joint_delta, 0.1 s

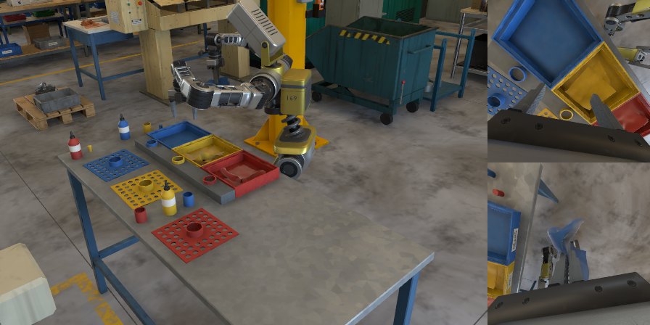R joints 107 43 -84 113 -71 101 -108, 373 -151 211, -1 0 -100, 0 -100 0, 4. L joints 120 61 -105 117 -72 94 -35, 373 250 182, 0 0 -100, -100 0 0, 86. Torso joints 374. Base. Camera -443 1876 904, 28 -83 -47, -95 -30 -4

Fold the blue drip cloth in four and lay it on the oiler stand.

R501500500502500500501502 L500500500501500501500500 B519501554
